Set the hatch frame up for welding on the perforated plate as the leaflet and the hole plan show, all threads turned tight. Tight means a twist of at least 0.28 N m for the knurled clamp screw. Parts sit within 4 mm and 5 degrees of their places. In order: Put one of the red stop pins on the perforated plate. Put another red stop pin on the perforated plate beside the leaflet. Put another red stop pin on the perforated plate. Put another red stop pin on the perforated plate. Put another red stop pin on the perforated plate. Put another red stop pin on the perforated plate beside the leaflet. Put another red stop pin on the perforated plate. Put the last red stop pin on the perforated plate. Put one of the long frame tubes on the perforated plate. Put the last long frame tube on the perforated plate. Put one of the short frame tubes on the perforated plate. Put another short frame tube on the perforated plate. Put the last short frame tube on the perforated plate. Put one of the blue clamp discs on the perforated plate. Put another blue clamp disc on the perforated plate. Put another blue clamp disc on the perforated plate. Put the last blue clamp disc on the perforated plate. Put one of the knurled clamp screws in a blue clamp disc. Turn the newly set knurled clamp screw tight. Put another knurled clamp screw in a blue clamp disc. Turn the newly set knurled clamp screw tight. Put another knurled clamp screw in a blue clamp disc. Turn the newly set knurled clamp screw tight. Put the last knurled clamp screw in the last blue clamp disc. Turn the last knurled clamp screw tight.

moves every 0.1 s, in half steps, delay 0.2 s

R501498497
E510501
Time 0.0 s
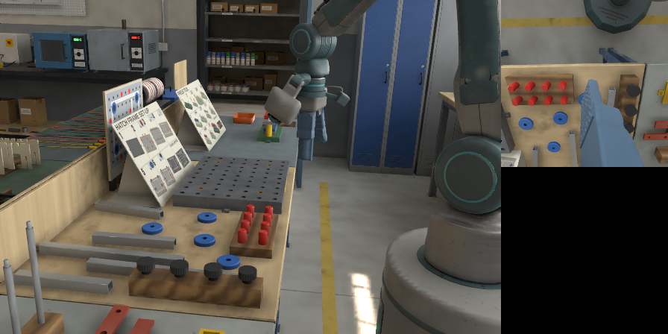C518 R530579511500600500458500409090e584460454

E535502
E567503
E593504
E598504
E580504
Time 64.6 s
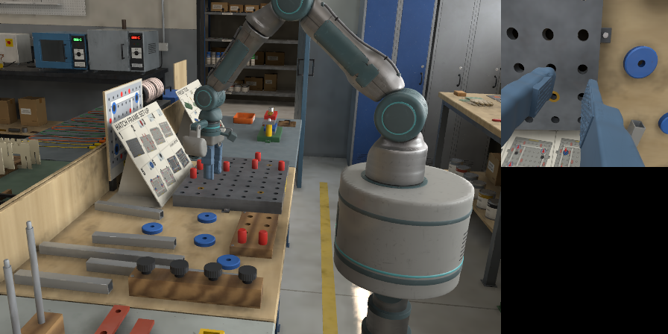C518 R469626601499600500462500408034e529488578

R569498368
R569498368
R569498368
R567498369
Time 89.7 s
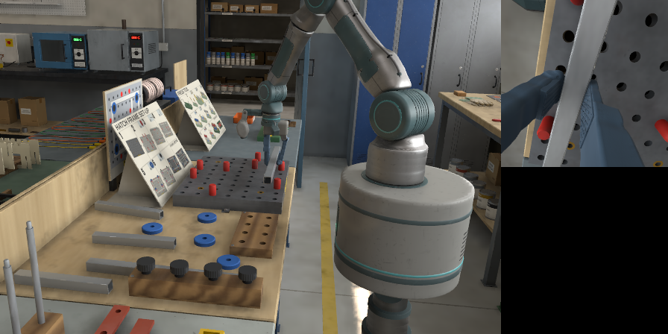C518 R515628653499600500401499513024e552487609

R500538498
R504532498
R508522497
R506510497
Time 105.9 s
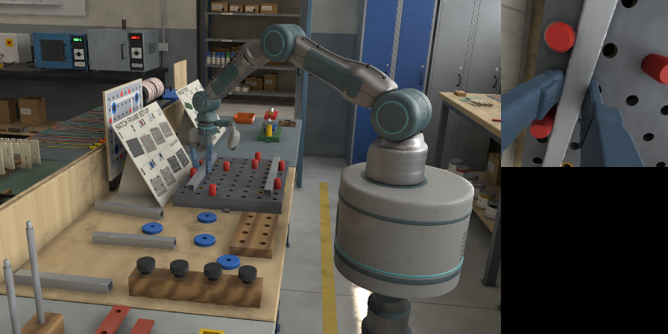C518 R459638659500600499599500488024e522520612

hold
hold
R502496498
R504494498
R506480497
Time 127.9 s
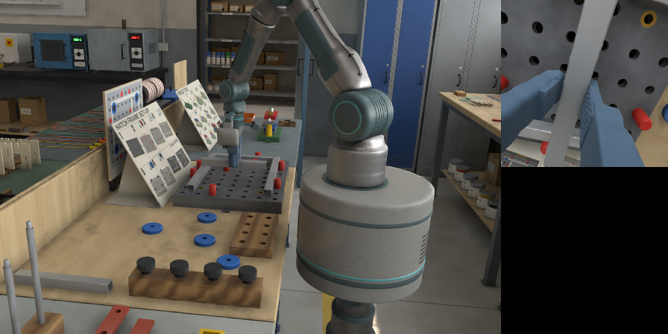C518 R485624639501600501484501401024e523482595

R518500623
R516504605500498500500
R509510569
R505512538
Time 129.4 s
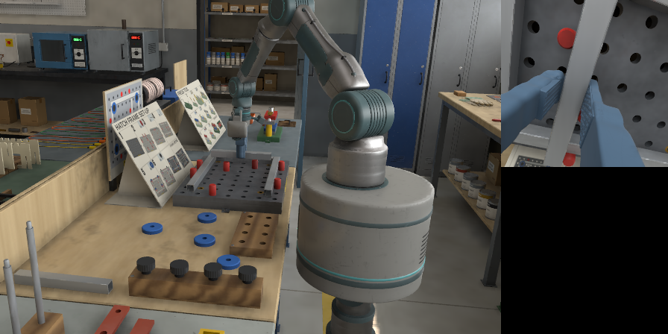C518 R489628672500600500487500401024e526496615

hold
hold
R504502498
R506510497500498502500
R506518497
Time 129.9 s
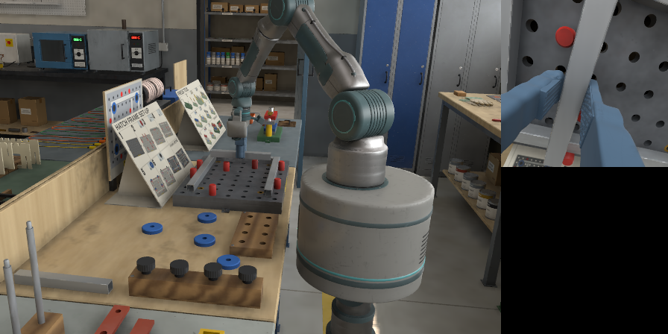C518 R489627672500600500487500401024e526496615

R502520498
R500528498
R500532496
R502532496502500500500
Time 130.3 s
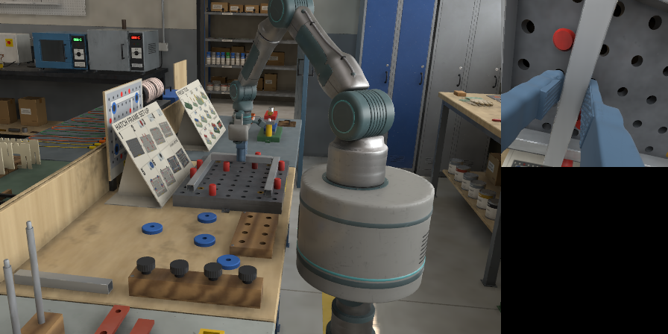C518 R490632672499600499488499401024e525499617

R502524498
R502512498
hold
hold
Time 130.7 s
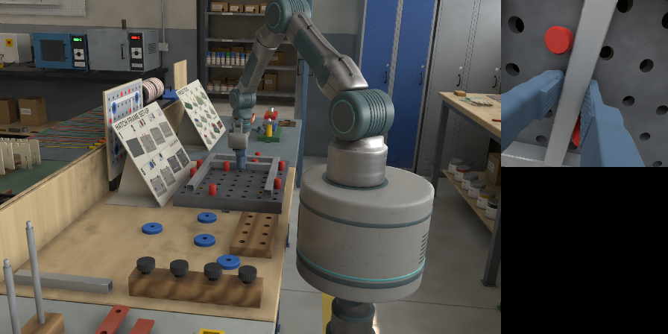C518 R490638672500600500488500401024e524502619

R502498496500500500510
hold
hold
hold
hold
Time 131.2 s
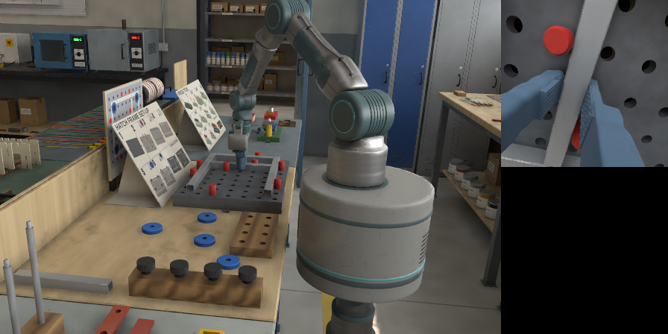C518 R490639672500600500488500401029e524502619

hold
R500490496
R499472494
R499454492
R491444479
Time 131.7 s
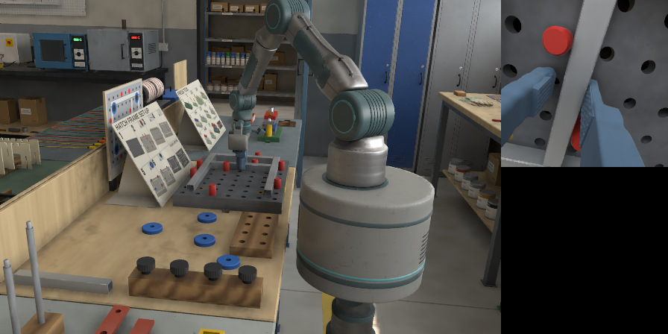C518 R490638672500600500488500401034e524501618

R481446456500500500503
R465458422
R451472395
R443486380
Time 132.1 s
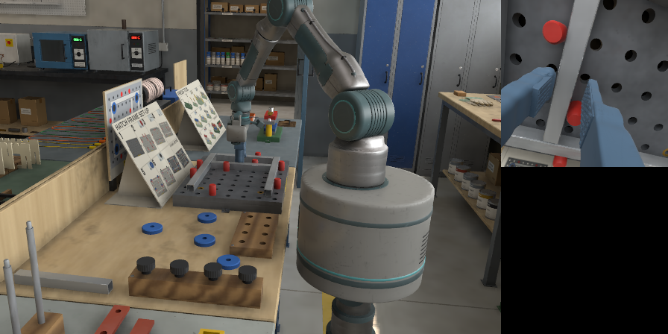C518 R487628666500600500488500401034e524493611

R441494374
R441498372
R438498370
R438498370
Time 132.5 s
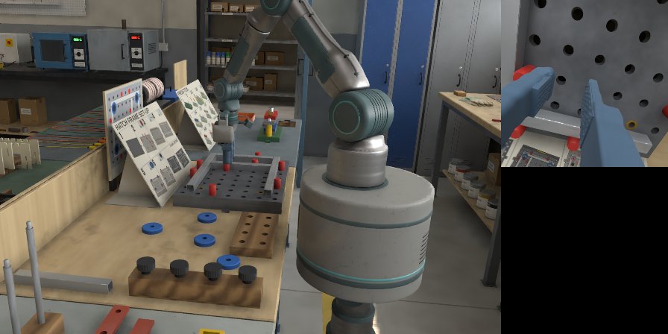C518 R475626642500600501488501401037e517487598

R438498370
R438496372
R440498372498502500500
R438498372
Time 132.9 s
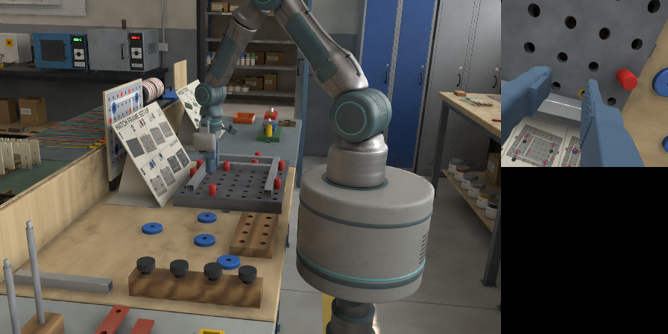C518 R463626617500600501488501401037e510485584

R440498370
R439498371
R439498373
R439500373
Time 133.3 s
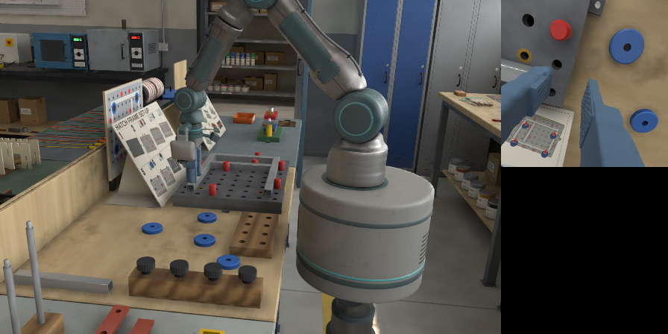C518 R451626592500600501487501401037e503485570

R439500373
R439498373498502502500
R437498373
R439498373
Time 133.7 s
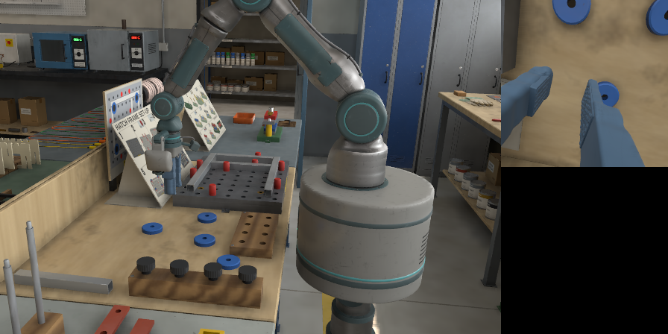C518 R438626566500600501487501401037e497488556

R438498373
R438498375
R438498375
R440498373
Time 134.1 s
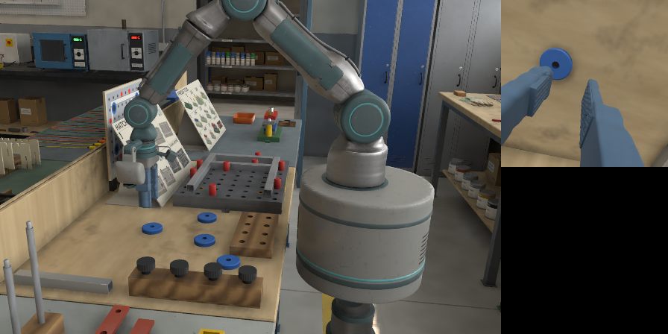C518 R427626544500600501486501401037e493492546

R440498373
R440498375
R440498375
R440500377498502500500
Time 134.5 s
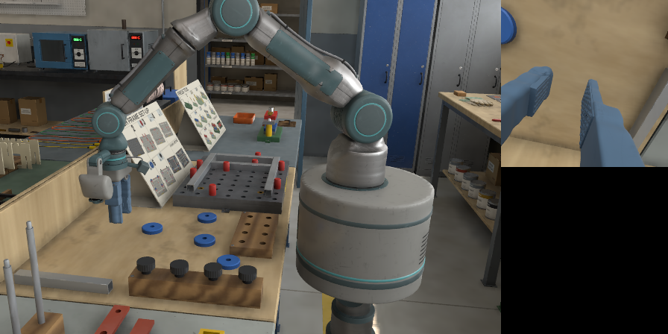C518 R415626518500600501486501401037e488501532

R443506379
R448522392
R456536407
R473544443
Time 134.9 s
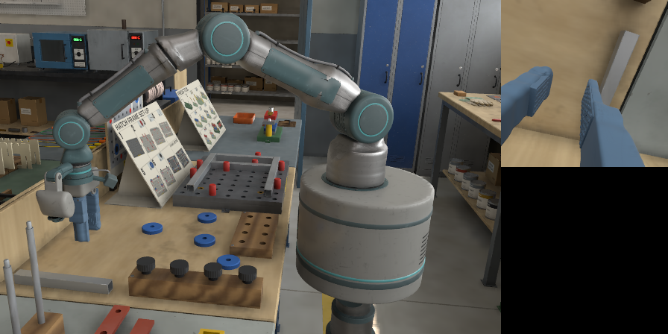C518 R402627491501600501485501401037e481521517

R488542473
R497526496
hold
hold
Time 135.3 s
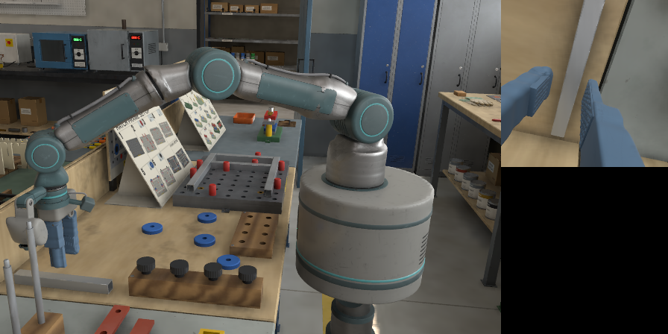C518 R396636480501600500485501401037e478533512

hold
hold
R505498503
R505498505
R505496505
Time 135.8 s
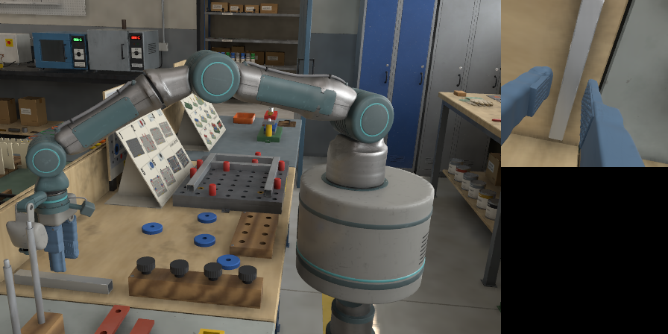C518 R396636480500600500485500401037e478533512

R505496503
hold
hold
hold
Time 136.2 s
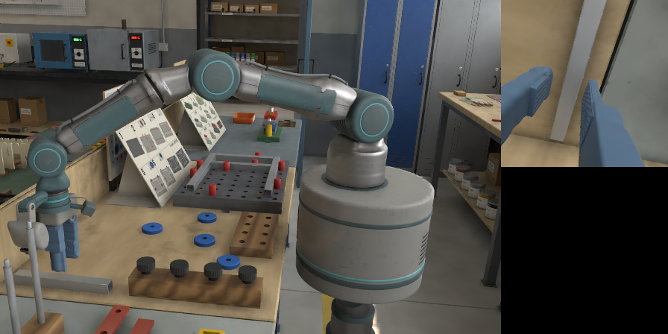C518 R397636481500600500485500401037e478533513

R498508502
R494522503
R494538503
R496544503500500502500
R501544504
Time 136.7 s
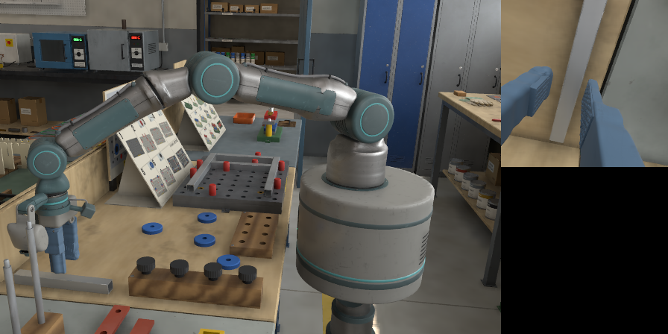C518 R396639481500600500485500401037e477537513

R503536506500500502476
R503520506
hold
R502496502
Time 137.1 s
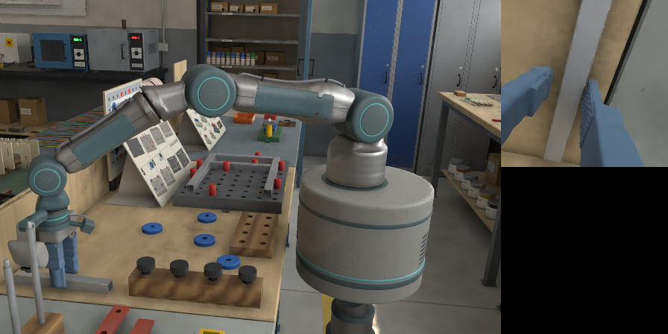C518 R395648482500600500485500401036e475542512

hold
hold
R504492501
R504474501
R505448503
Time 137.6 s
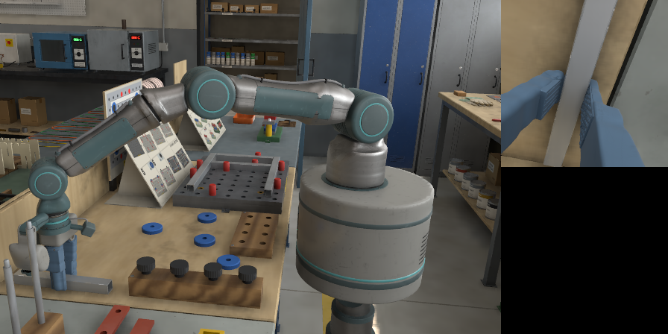C518 R395649482500600500485500401024e475542513

R510416511
R520400523
R533402548
R551420573
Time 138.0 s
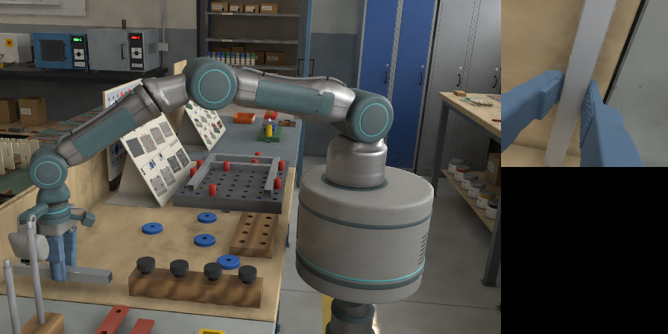C518 R396641482499600500485500401024e477535513

R567450597
R577472610
R582488617
R584492619
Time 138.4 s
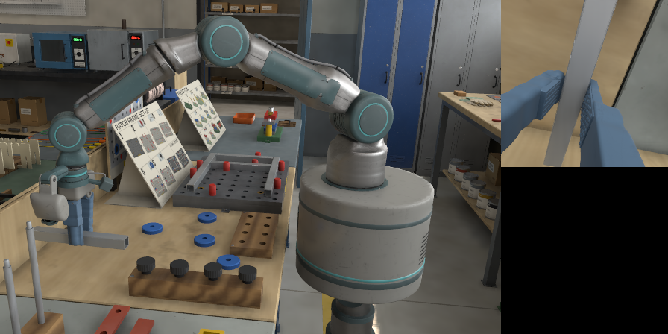C518 R406625498499600500485499401024e485508524

R584494619
R585496621502498498500
R582496621
R584496621
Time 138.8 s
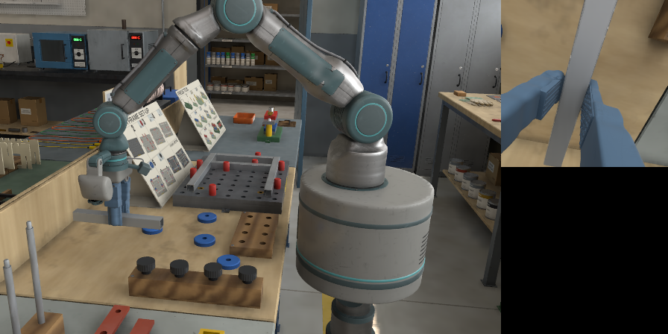C518 R422625521499600500485499401024e493494536

R583496620
R583496620
R581496620
R583496620
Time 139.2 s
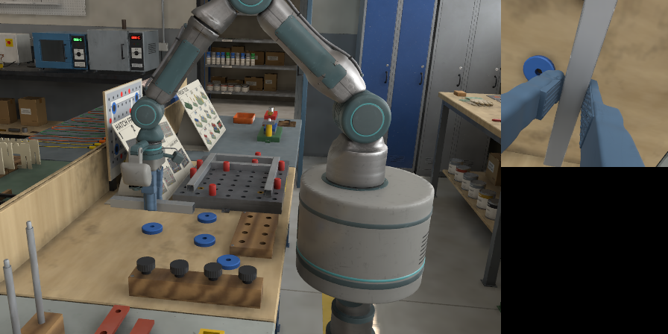C518 R438625545499600500486499401024e500485549

R583496622
R583496622502498498500
R581496622
R583496620
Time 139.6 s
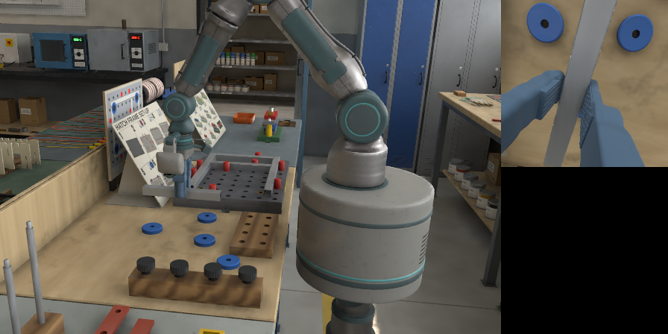C518 R454625569499600500486499401024e507480562

R582496621502500500500
R579498617
R572500608
R564504593
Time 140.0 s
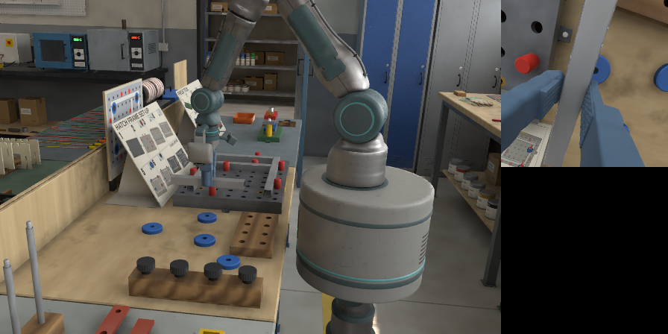C518 R470625593499600499487499401024e515478575

R542510563
R522514533
R507508511
hold
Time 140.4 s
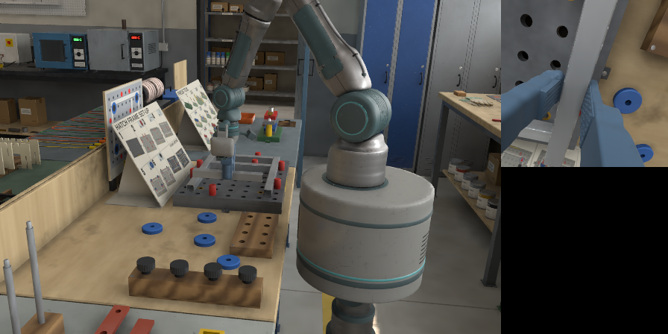C518 R481626608499600499487499401024e519478583

hold
hold
hold
hold
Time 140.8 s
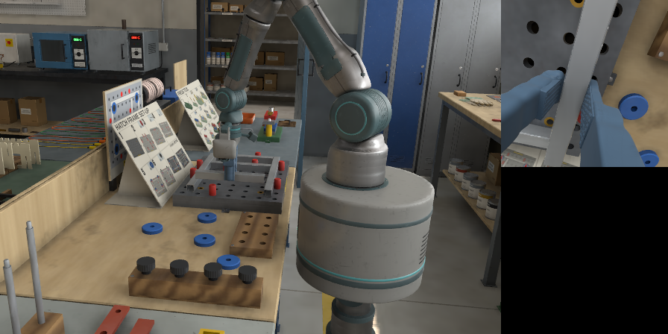C518 R482628610500600500487500401024e519479584

hold
R498498496
hold
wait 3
R504506499
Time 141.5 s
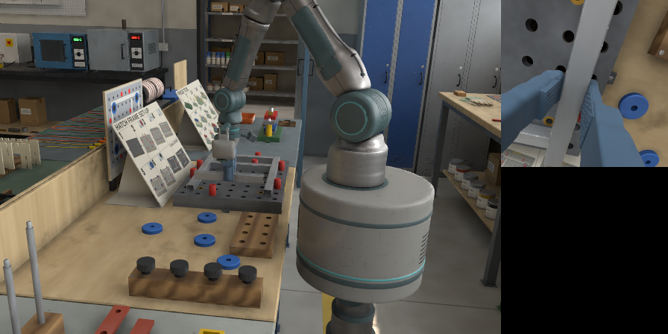C518 R481628610500600500487500401024e518479584

R504516499500498500500
R504522498
R502522498
R502526498
R502530498
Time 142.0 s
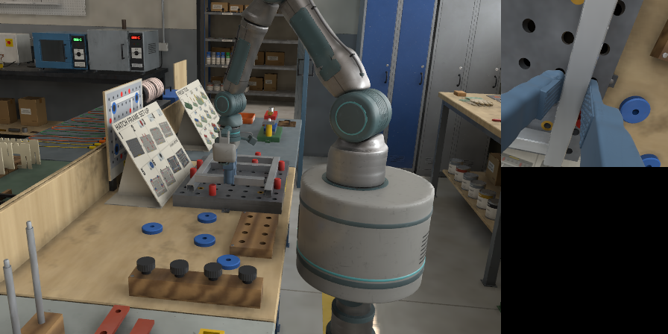C518 R482632610500600500488500401024e515482586

R502528500
R502522498
R502510498
hold
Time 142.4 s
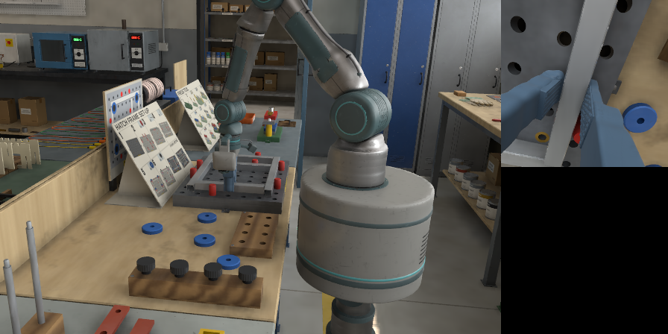C518 R482638610500600500488500401024e512486589

hold
R502500498500500500510
hold
hold
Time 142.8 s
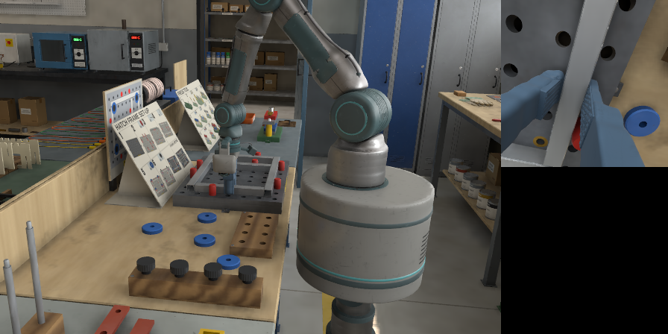C518 R482639610500600500488500401024e511486589

hold
hold
R502496498
R500490496
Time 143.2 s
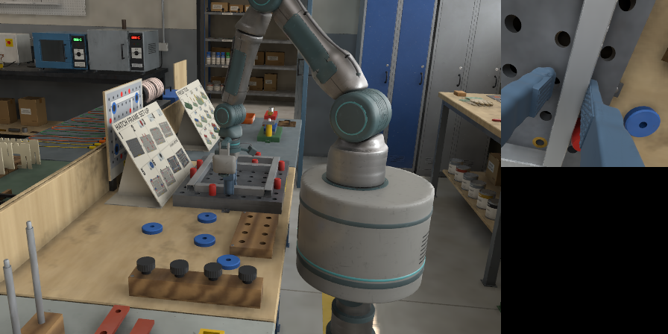C518 R482639610500600500488500401034e511487589

R500474496
R499456494
R496444480
R485444461498500500535
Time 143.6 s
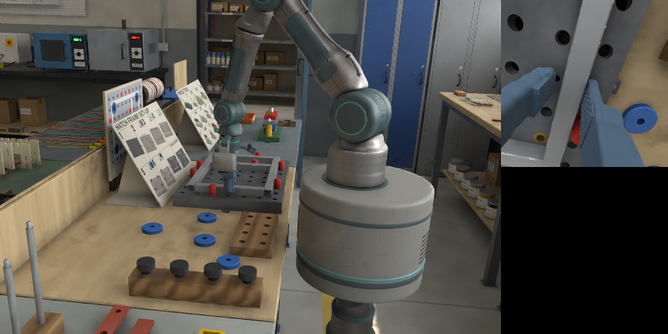C518 R482635609500600500488500401034e514484587

R468456429494500501500
R456472400490500501500
R450492381488500501500
R450508381488502501500
